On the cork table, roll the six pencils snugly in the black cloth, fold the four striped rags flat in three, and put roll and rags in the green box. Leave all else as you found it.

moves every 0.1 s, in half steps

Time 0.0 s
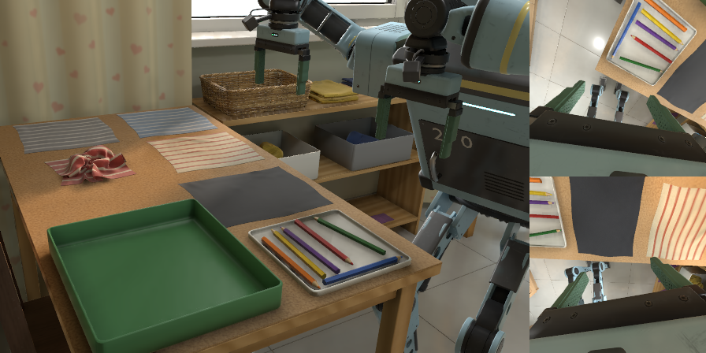C524 R513575533501600500427501568110e518531609 L568578457500600500427500568110e629536414

hold
hold
L500500504502500501500
L500500511506498501500
L501502518511496500500e506500496
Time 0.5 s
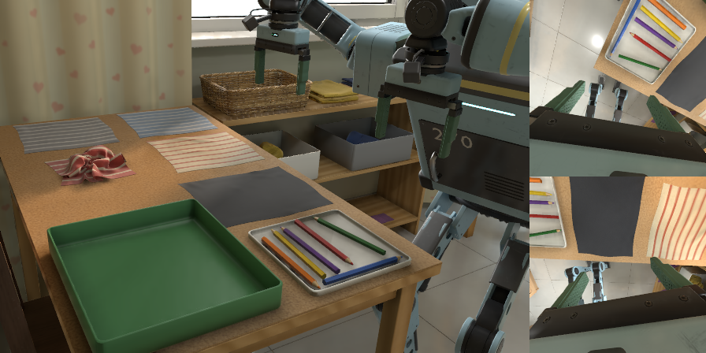C524 R513575533501600500427501568110e518531609 L568578459500600502426499568110e629536414

L501502522515494500500e506500496
L502500529519494502500e506500496
L501498538525492502500e509502493
L500494544530488502500e509502493
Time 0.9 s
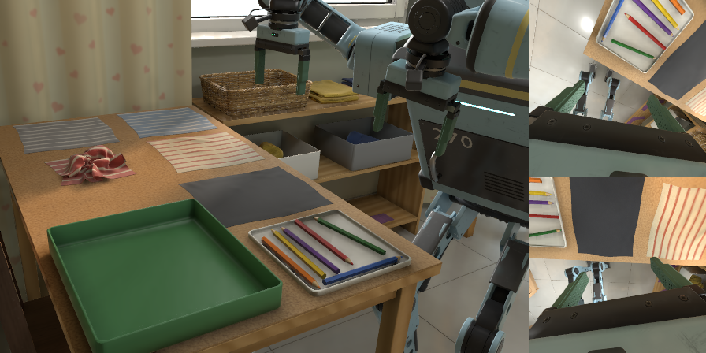C524 R513575533501600500427501568110e518531609 L568578466498598519423487562110e631536413

L501490548532486501500e513504490
L501486553538484499500e510506491
L499478556540482498500e513506490
L499470558545478498500e516508488
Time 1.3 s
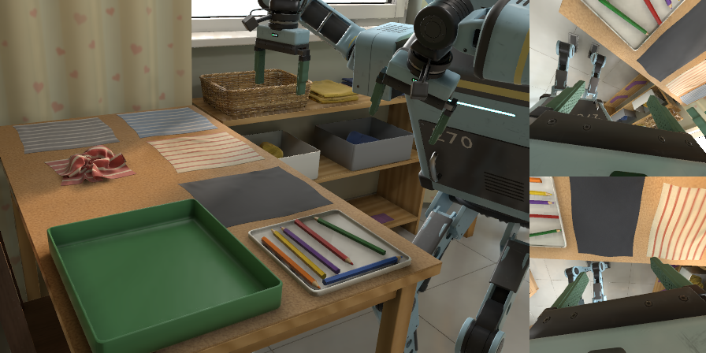C524 R513575533501600500427501568110e518531609 L568574478494589545415472545110e633537411

L497462557548474495500e516508488
L495454557552472492500e516506489
L489446554555468489500e518506488
L485436548558466486500e521506487
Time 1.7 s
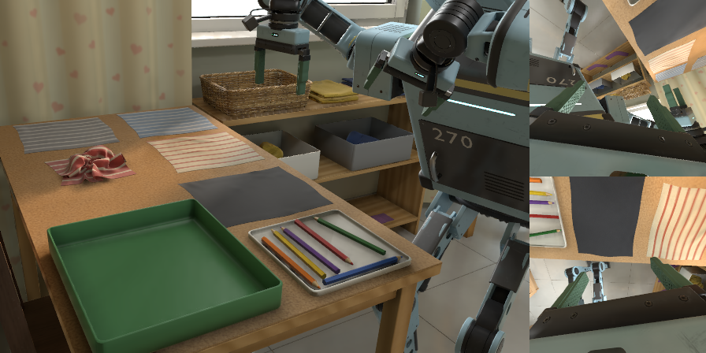C524 R513575533501600500427501568110e518531609 L566564490486567573407467513110e637538409

L480428537560462483500e524510484
L474422526561460481500e522512485
L468418512564458478500e524514484
L462418497567456472500e523512486
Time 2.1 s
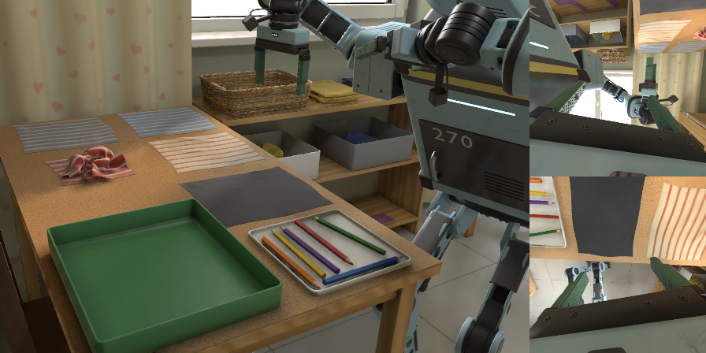C524 R513575533501600500427501568110e518531609 L560547495468531589405486471110e642540406

L455422478568454469500e525510487
L451430463567452466500e525512487
L447442446566450463500e525514487
L446454428568450460500e527510488
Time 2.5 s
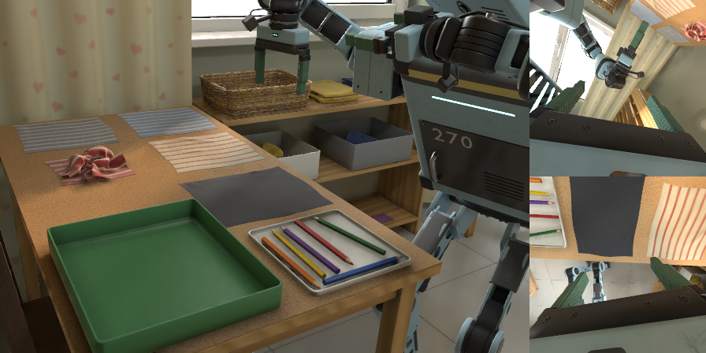C524 R513575533501600500427501568110e518531609 L549532486440500580424532443110e647542403

L448470414569450458500
L450490404566448454500
L457512398565448452500
L466532393565448452500e529514489
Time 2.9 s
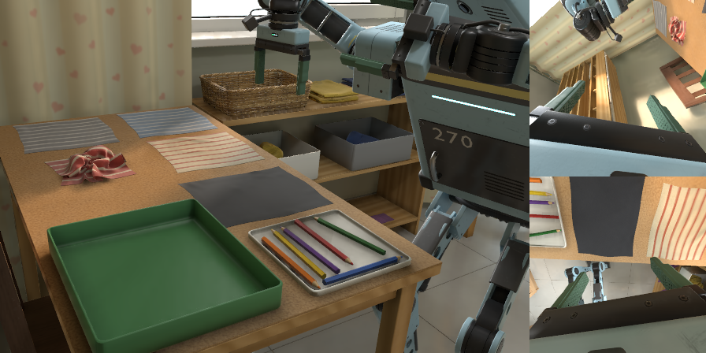C524 R513575533501600500427501568110e518531609 L539531465413493549466580451110e653543401

L477554392563450451500e529516489
L492570394560450448500e527510492
L506582402556450446500e530508491
L521596411552450446500e525512493
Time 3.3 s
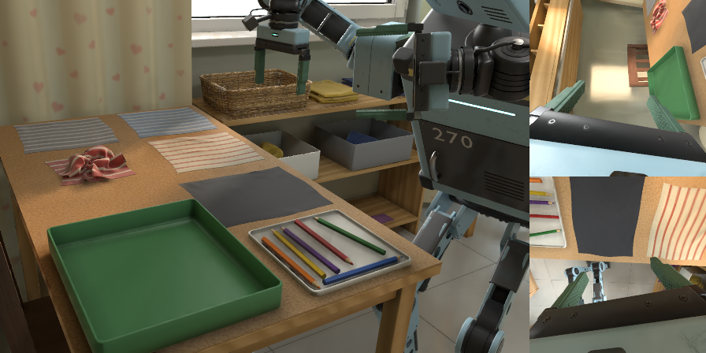C524 R513575533501600500427501568110e518531609 L539547442402516515514598489110e659546399

L536604422548452445500e527506494
L551608433546454446500e526506496
L563604445543454447500e523504497
L576604457539456445500e521510496
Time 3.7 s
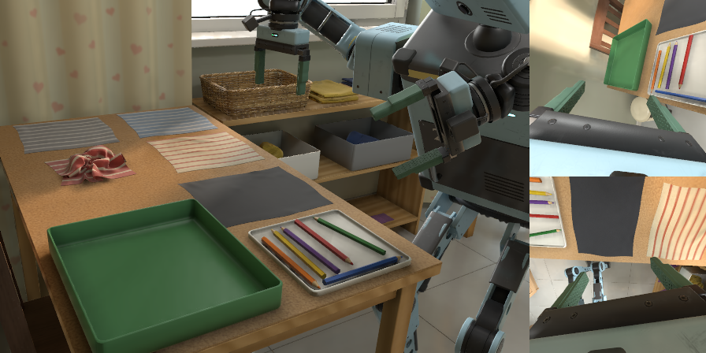C524 R513575533501600500427501568110e518531609 L550570429415552494548582532110e665548398

L583594471534460447500
L589588480530464447500
L593576488526468450500
L596568496523470451500
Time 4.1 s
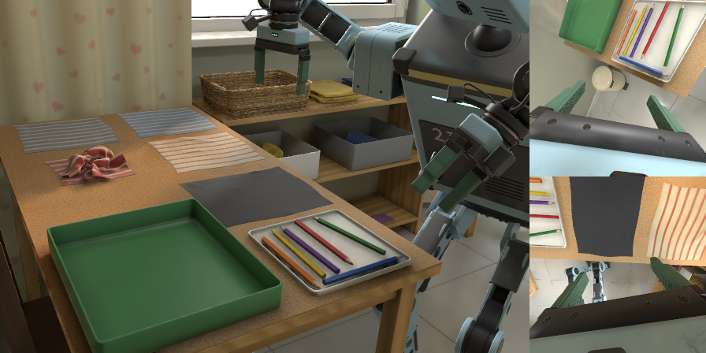C524 R513575533501600500427501568110e518531609 L570589425443581490561550562110e670550397

L594556500520472454500e513506499
L590544504517476457500e514510497
L584536508515480461500
L577528508512482464500
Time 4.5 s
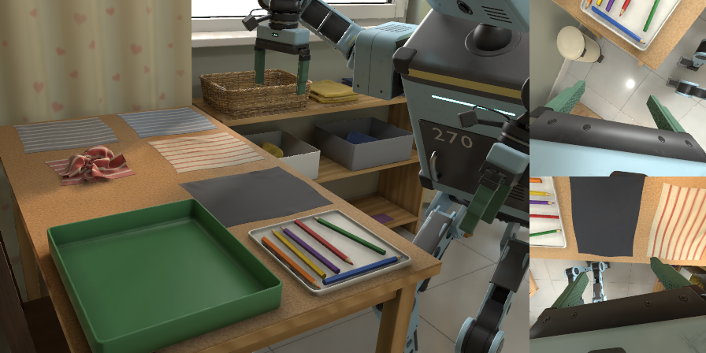C524 R513575533501600500427501568110e518531609 L589599426472596494559522577110e674551397

L571522507510486467500
L562516508508488471500
L553510508507490475500
L542506508504492480500
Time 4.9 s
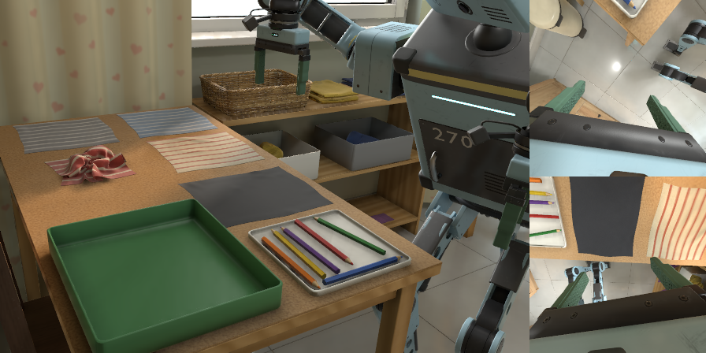C524 R513575533501600500427501568110e518531609 L602602428493600499555505583110e676551397

L534504506503494484500
L524502504503496488500
L513502501e500506500
L504500500501500498500e496508500
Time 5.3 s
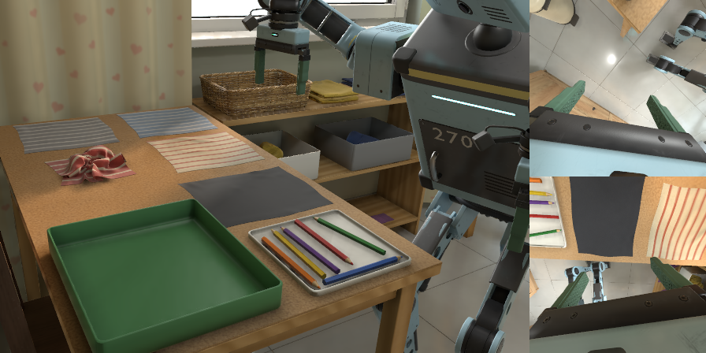C524 R513575533501600500427501568110e518531609 L607602429499600500553500585110e677552397

L502500501501500498500
hold
hold
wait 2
R503502497497502497500
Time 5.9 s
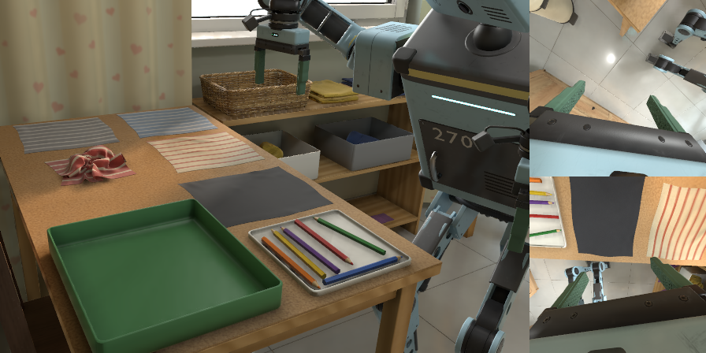C524 R513575533501600500427501569110e518531609 L607602429500600500553500585110e677552397

R509504493494504493500
R517504492491506490500
R523504488491510485500e503504508
R527504483487512479500e505504509
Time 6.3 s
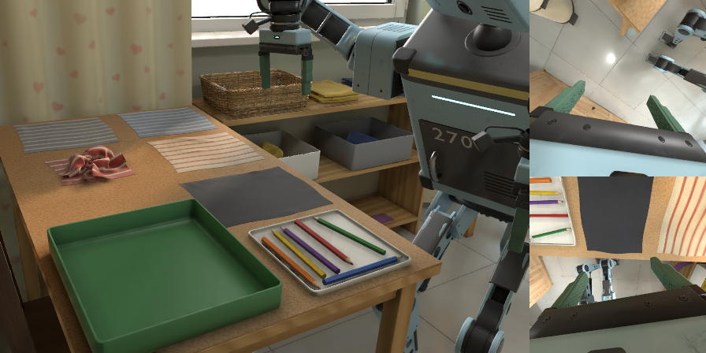C524 R517576531510599493432512572110e518533610 L607602429500600500553500585110e677552397

R531502479484514476500e501514512
R536502477482518472500e501520513
R542496473479522467500e501522513
R545490467480524461500e500522515
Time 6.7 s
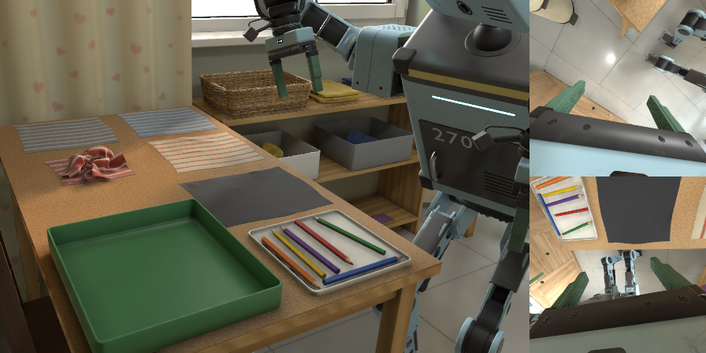C524 R524576526527594479445533577110e518536613 L607602429500600500553500585110e677552397

R546484464478526455500e500526515
R548474460478528451500e498532514
R547464457478530447500e496538514
R542454455480534441500e496540514
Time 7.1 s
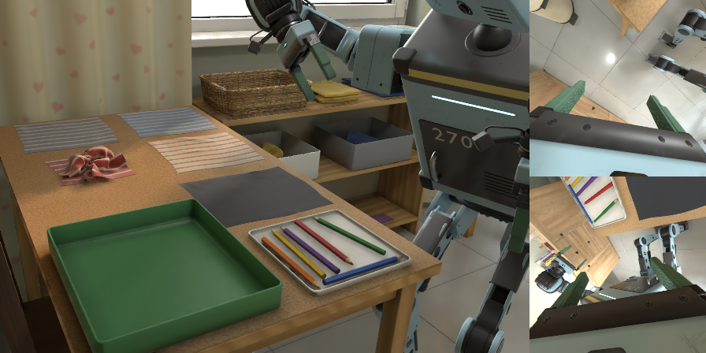C524 R534570517551575457479559578110e518542616 L607602429500600500553500585110e677552397

R533444453481536433500e497538512
R524436454484534427500e496538509
R514428454486536422500e495542507
R498422454488536416500e493548506
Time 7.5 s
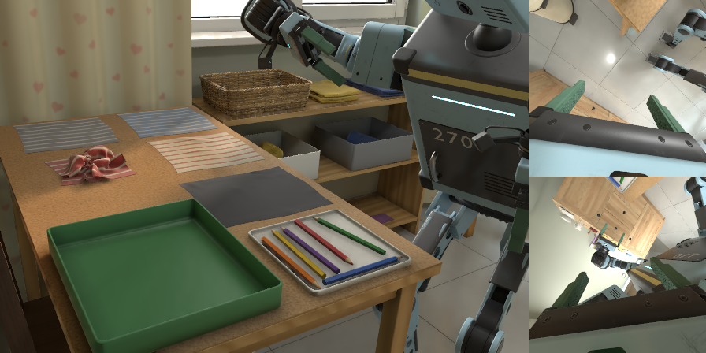C524 R540557507566536434534564569110e517550618 L607602429500600500553500585110e677552397

R482418455493534412500e490550502
R465422456497534407500e488554497
R445430456501532402500e488550493
R428440455503530399500e488548488
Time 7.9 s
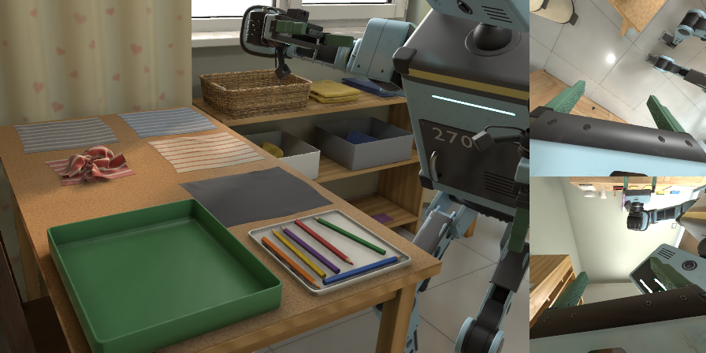C524 R530538497552486416585515550110e515561618 L607602429500600500553500585110e677552397

R413460455507528398500e485544485 Le499502502
R406478455512526403500
R406498455514526408500e483534475
R406518455519524412500e484526478
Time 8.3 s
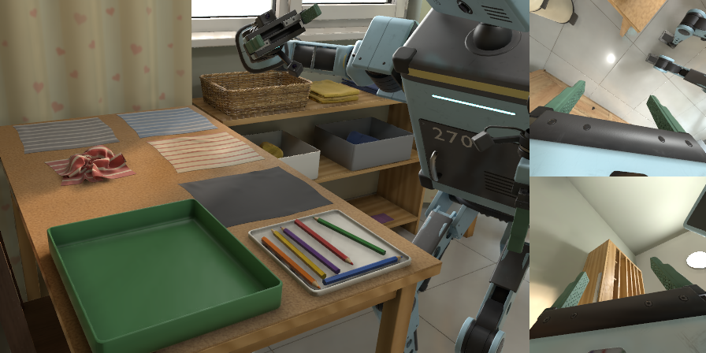C524 R511536487517469406580448531110e512569614 L607602429500600500553500585110e677553397

R413534455523522416500e483522473
R423546456524522421500e481520468
R433558458526522426500e481516468
R450574461533518429500
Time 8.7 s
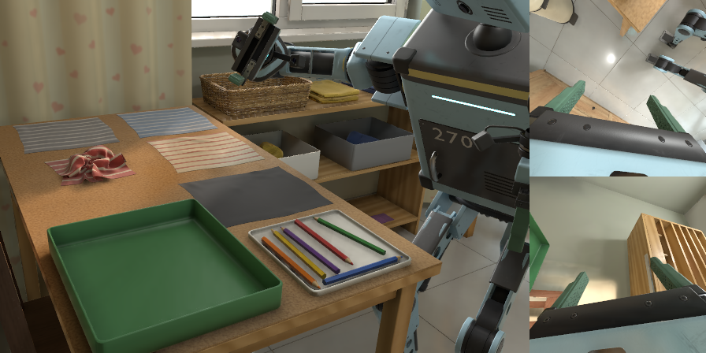C524 R497545478491484402545411511110e508573607 L607602429500600500553500585110e677553397

R466580463536516433500
R481586468537514435500e481502463
R493590475539514441500e482492462
R506588485543514447500e483488464
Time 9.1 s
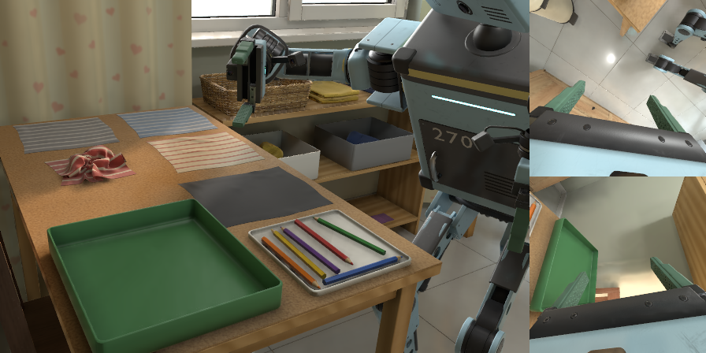C524 R493566471480523405492403478110e504574599 L607602429500600500553500585110e677553397

R520586494546512450500e484488462
R528582501546512455500e485484461
R533578510546512459500e486482463
R535570520548510464500e487476464
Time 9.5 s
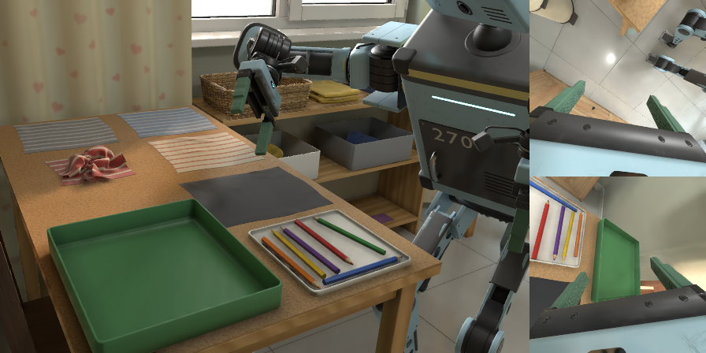C524 R499583472486560421460424449110e501571591 L607602429500600500553500585110e677553397

R536560529549510469500e489474465
R537552536546510474500e491474470
R534546541546510479500e492474473
R531536544545510482500e493474475
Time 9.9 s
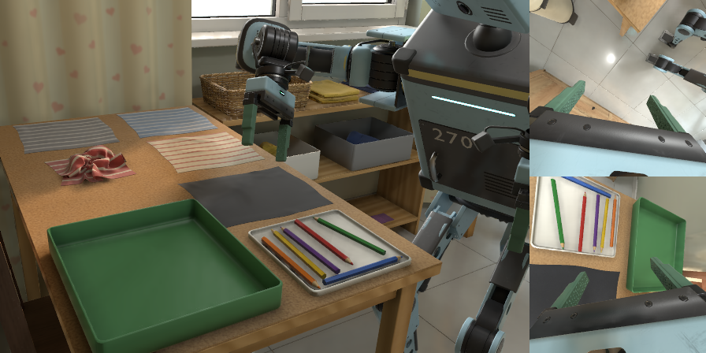C524 R506594480494585447444454432110e499565585 L607602429500600500553500585110e677553397

R528526547543508486500e495472476
R525520548540508489500e497472477
R521512546536508492500e497476481
R518508545534508493500e497478481
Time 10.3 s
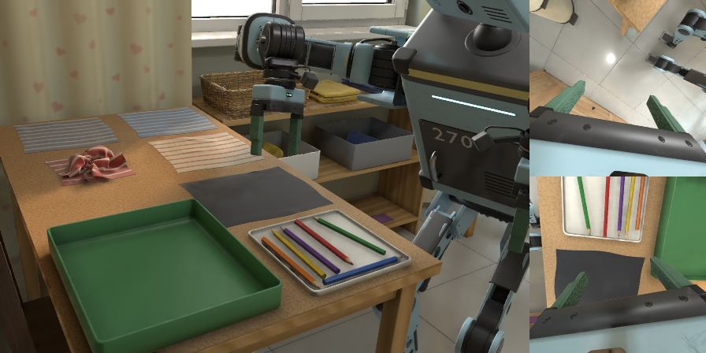C524 R512598491499597474436479426110e498559581 L607602429500600500553500585110e677553397

R513504541530506496500e496482483
R510500537528506497500e502480486
R510500533525504498500e500482491
R508498527520504500500e500486489
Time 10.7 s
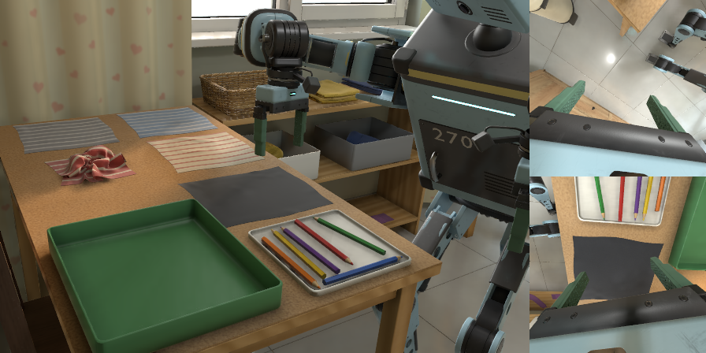C524 R513598498500600491433493426110e498555578 L607602429500600500553500585110e677553397

R506496522515504500500e501488494
R504498517512502499500
R500500509
hold
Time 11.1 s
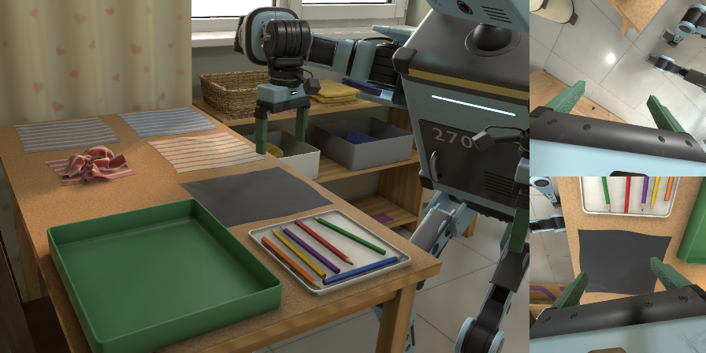C524 R514597501500600500432500427110e498554577 L607602429500600500553500585110e677553397

hold
hold
B501498498
B502493493
B503486487
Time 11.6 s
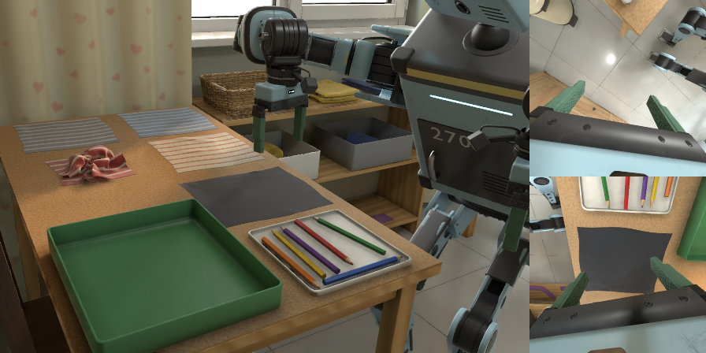C524 R512597504500600500431500428110e497554578 L604602430500600500554500584110e674553397

B505480481
R498500504 B506475476
B507471472
R500500500 B507467469
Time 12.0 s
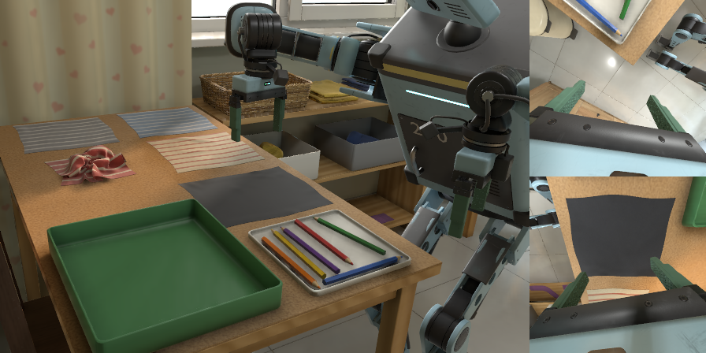C524 R500597520500600500426500433110e491554594 L586602439500600500560500580110e656553400

B508465467
B508465467
B508466467
R501500498502500501500 B508467469
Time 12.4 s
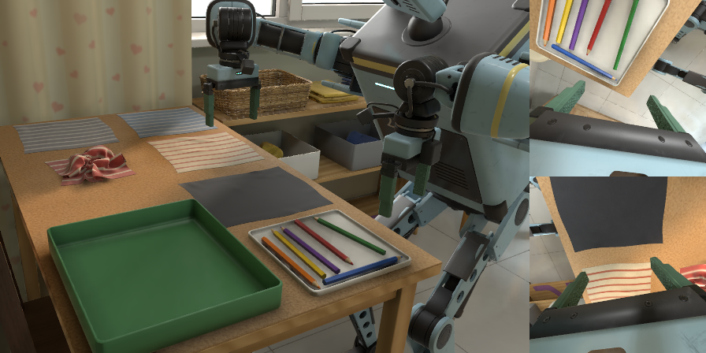C524 R485597542500600500419500441110e484554616 L563602453500600500568500573110e628553408

B507470472
R500500500 B506475476
B505480480
B503486486
